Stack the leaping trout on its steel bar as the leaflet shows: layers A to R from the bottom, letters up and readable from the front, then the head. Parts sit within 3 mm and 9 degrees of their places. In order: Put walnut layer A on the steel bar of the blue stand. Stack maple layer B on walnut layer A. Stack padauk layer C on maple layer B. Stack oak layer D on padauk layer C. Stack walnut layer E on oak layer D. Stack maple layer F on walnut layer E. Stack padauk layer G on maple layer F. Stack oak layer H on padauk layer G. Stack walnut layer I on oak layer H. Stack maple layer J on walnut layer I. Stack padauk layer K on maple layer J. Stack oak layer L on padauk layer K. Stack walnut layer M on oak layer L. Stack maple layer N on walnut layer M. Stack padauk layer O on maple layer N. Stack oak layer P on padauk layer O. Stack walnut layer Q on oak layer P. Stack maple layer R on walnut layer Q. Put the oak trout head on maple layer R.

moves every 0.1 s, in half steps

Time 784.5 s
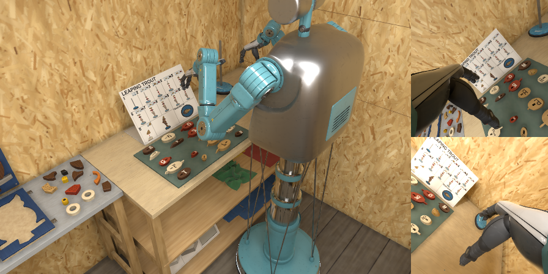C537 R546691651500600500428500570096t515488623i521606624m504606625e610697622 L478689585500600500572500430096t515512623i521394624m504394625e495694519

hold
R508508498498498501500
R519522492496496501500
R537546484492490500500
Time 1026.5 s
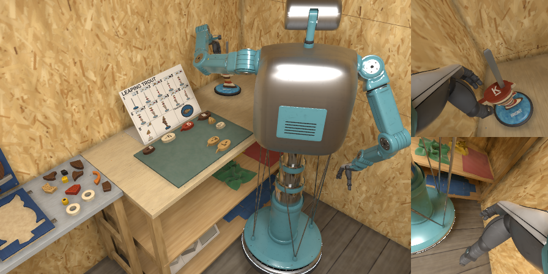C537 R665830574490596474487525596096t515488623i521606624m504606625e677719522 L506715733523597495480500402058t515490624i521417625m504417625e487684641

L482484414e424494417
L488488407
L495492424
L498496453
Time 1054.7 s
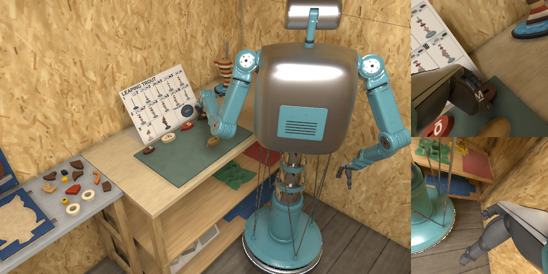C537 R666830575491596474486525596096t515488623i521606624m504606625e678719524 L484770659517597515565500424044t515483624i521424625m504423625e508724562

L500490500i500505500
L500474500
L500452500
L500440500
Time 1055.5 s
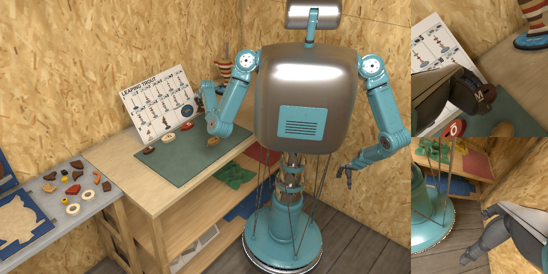C537 R666830575491596474486525596096t515488623i521606624m504606625e678719524 L484756659517597515565500424044t515483624i521425625m504423625e504723562

hold
hold
L502488512500504500500
L506470525500508500500
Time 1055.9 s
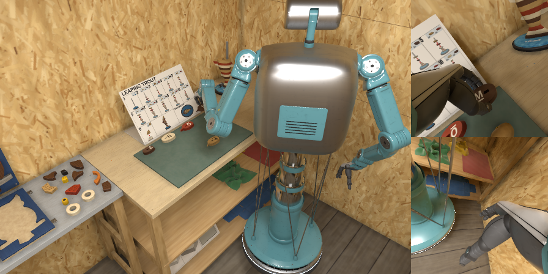C537 R666830575491596474486525596096t515488623i521606624m504606625e678719524 L485754660518597515563500423044t515483624i521425625m504423625e503723563

L512446546500516500500
L519426563500522500500
L523412575500526500500
L522406579499528498500
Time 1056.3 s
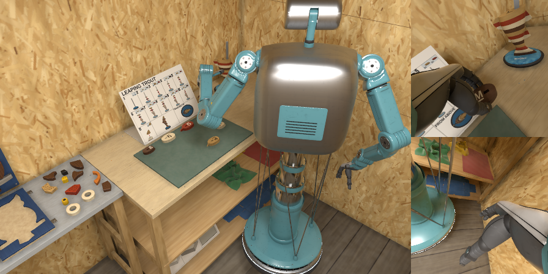C537 R666830575491596474486525596096t515488623i521606624m504606625e678719524 L489738674520597511550500413044t515483624i521425625m504423625e493721577

L522404579499528498500
L522406579500528500500
L522406579500528500500
L523404581502528499500
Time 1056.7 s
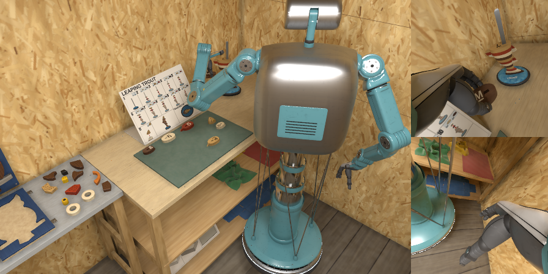C537 R666830575491596474486525596096t515488623i521606624m504606625e678719524 L494718690522597506531499405044t515483624i521425625m504423625e481711600

L525404580502528499500
L525406580502528499500
L524408578502528499500
L522410577502526499500
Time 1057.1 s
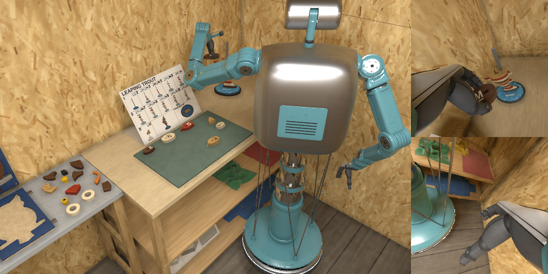C537 R666830575491596474486525596096t515488623i521606624m504606625e678719524 L499698707522597501510499401044t515483624i521425625m504423625e477694622

L522418579501526497500
L525428582501526497500
L528452585502526499500t502493499
L531478587503524501500
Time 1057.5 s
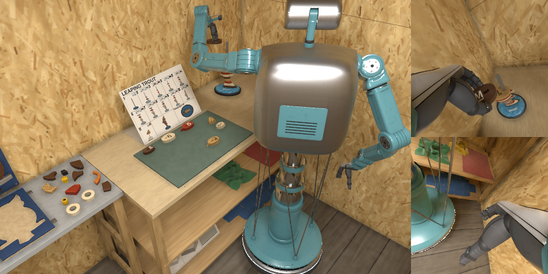C537 R666830575491596474486525596096t515488623i521606624m504606625e678719524 L503685722523597497494499400044t515483624i521425625m504423625e485680641

L530496585503522501500
L529504581502520499500
L523504562502514499500
L517504541503510501500t499494499
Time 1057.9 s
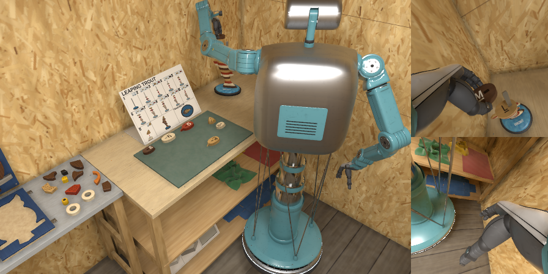C537 R666830575491596474486525596096t515488623i521606624m504606625e678719524 L509685737523597494480499402044t516483624i521424626m504423625e498669653

L511504522
hold
hold
hold
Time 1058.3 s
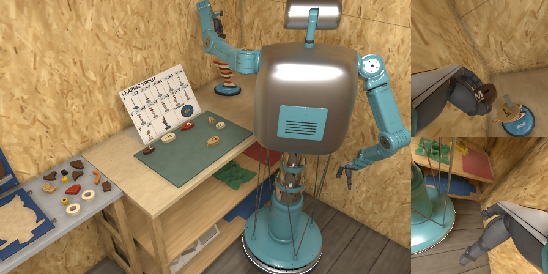C537 R666830575491596474486525596096t515488623i521606624m504606625e678719524 L510685740522597494478500403044t515483624i521425626m504423625e501667655

hold
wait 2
L505500494
L514502490
L522504483500502500500
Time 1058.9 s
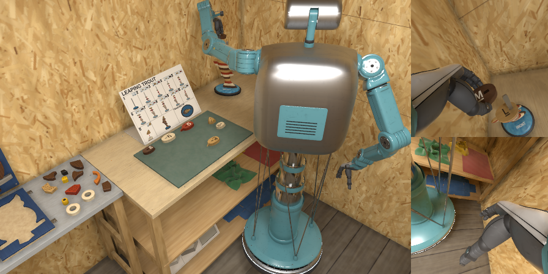C537 R666830575491596474486525596096t515488623i521606624m504606625e678719524 L511685739522597495478500402044t515483624i521425626m504423625e500669654

L526504477
L525506478
L521506481
L515508487500502500500
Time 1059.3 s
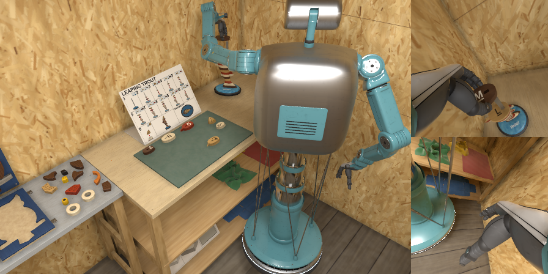C537 R666830575491596474486525596096t515488623i521606624m504606625e678719524 L516687734522597495477500403044t515483624i521425626m504423625e498675652

L508510493
L504512499
L502512499
L502512499
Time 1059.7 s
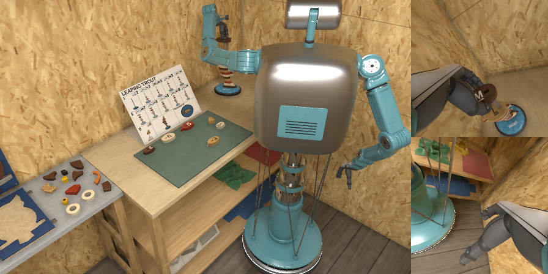C537 R666830575491596474486525596096t515488623i521606624m504606625e678719524 L517689734522597495476500403044t515483624i521425626m504423625e498677651

L500512500
hold
hold
L500500500
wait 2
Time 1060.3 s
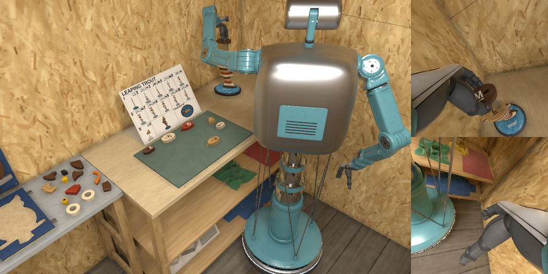C537 R666830575491596474486525596096t515488623i521606624m504606625e678719524 L518691734522597495476500403044t515483624i521425626m504423625e497678651

L500506500
L500512500t501493500m499502500
L500524500
L500538500
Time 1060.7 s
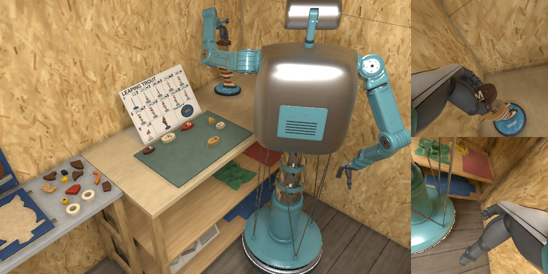C537 R666830575491596474486525596096t515488623i521606624m504606625e678719524 L518693734522597495476500403044t515483624i521425626m504423625e497680650

L500554500
L500566500
L500572500
L500572500
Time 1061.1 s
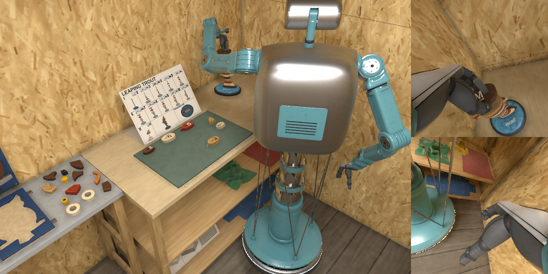C537 R666830575491596474486525596096t515488623i521606624m504606625e678719524 L518708734522597494476500403044t516483625i521425626m503423625e497687647

L500560500
L500542500
L500524500
L500514500
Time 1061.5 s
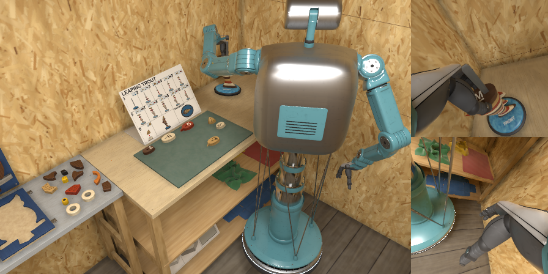C537 R666830575491596474486525596096t515488623i521606624m504606625e678719524 L517716734522597495476500403044t516483625i521425626m503423625e497691645

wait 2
Lt500495499i500503499
L500500500t500498500i500501500m500501500
Lt500501500i500499500m500499500
L498500501t500501500i500499500m500498500
L492494500t500502500i500498500m500498500
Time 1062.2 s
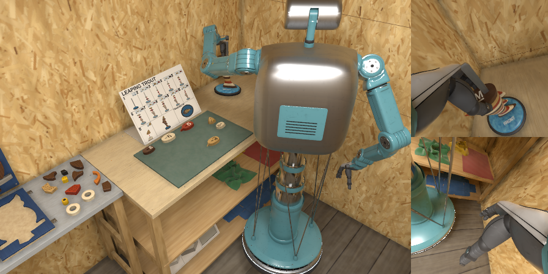C537 R666830575491596474486525596096t515488623i521606624m504606625e678719524 L517717734522597495476500403047t516485625i521423625m503422625e497691645

L484486503t500502500i500497500m500497500
L471472507t500505500i500494500m500495500
L457462509t500505500i500494500m500495500
L449460499500506500500m501496500
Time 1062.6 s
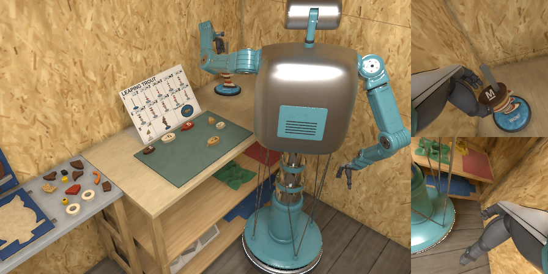C537 R666830575491596474486525596096t515488623i521606624m504606625e678719524 L510710735522597494476500403057t515489625i521417625m503417625e496687647

L447468483500514500500
L445482452500528500500
L444498421500542500500
L444508400500550500500
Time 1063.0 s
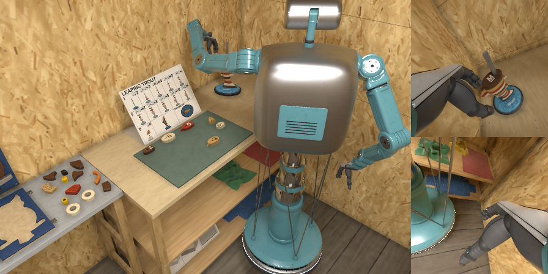C537 R666830575491596474486525596096t515488623i521606624m504606625e678719524 L498708723520597490454500411059t515490625i521416625m504415625e489683643

L444512392497554499500
L444514387497558499500
L444516387498558501500
L444516387498558501500e453486443
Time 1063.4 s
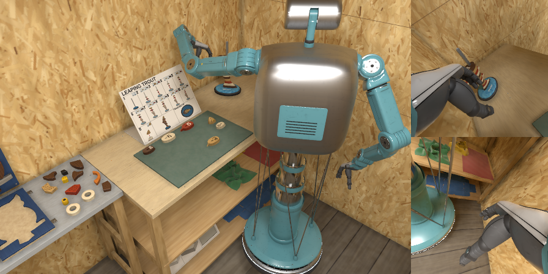C537 R666830575491596474486525596096t515488623i521606624m504606625e678719524 L486711699514598483422500437059t515490625i521416625m504415625e479684632

L446518387497558499500e447468437
L446526387497556499500e448462434
L447536391497554499500e457460436
L451552396498552501500e465462442
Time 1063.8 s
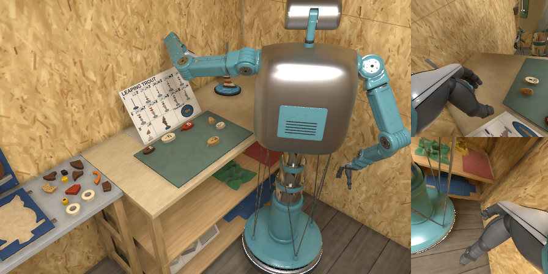C537 R666829575491596474486525596096t515488623i521606624m504606625e678719524 L474717676506598479404500473059t515490625i521416625m504415625e468677618

L453564402498550501500e475470451
L453568402497548499500e481478460
L455570401497548499500e485486465
L455570403498548501500e490500461
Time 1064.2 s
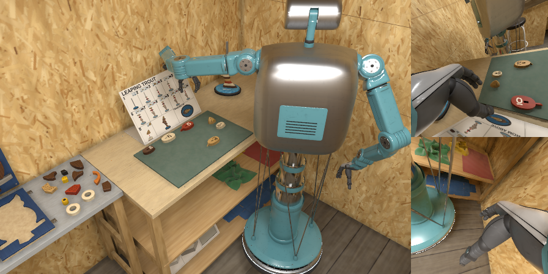C537 R666830575491596474486525596096t515488623i521606624m504606625e678719524 L463731655498597478400500508059t515490625i521416625m504415625e463672609

L455570403498548501500e494512460
L453568403500548500500e494512460
L453568403500548500500e495514462
L457566407499546503500e497518457
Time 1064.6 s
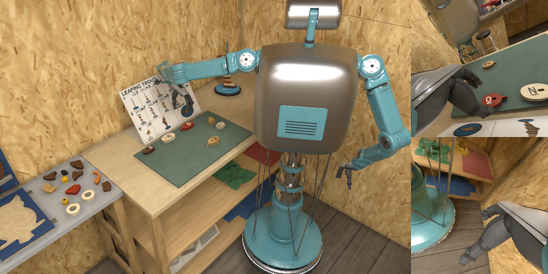C537 R666830575491596474486525596096t515488623i521606624m504606625e678719524 L453746635491597480409501542059t515490625i521416625m504415625e462675600

L458562412499544503500e500518458
L461554420500544500500
L466544429500544500500
L475532445500536500500
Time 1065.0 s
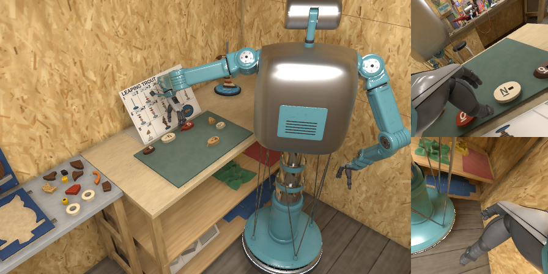C537 R666830575491596474486525596096t515488623i521606624m504606625e678719524 L446756620485598483425500566059t515490625i521416625m504415625e462678592

L482520462498524501500
L492510480498512501500
hold
L500500500
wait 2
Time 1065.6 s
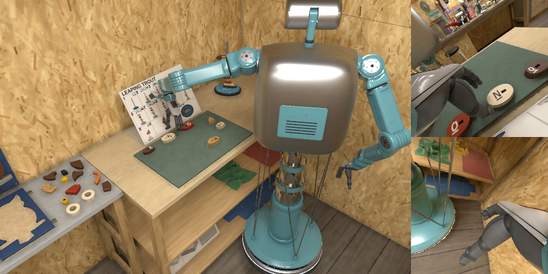C537 R666830575491596474486525596096t515488623i521606624m504606625e678719524 L443759615483597484433501574059t515490625i521416625m504415625e462678589

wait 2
L494506495
L489514491
L482522483501500502500
L476528478
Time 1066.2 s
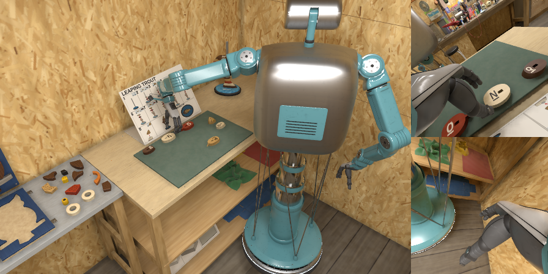C537 R666830575491596474486525596096t515488623i521606624m504606625e678719524 L441761613483597484433500574059t515490625i521416625m504415625e462679589

L479532479
L483532484
L489530491
L494526494
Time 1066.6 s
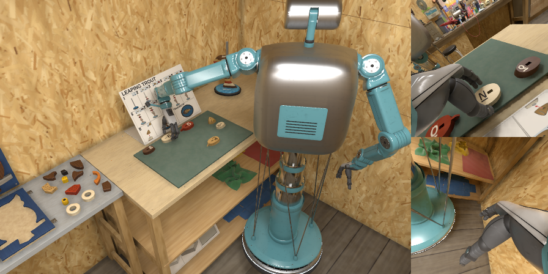C537 R666830575491596474486525596096t515488623i521606624m504606625e678719524 L437768610483597484433500574059t515490625i521416625m504415625e463683591

L496518495
L497512497
hold
Lm500500501
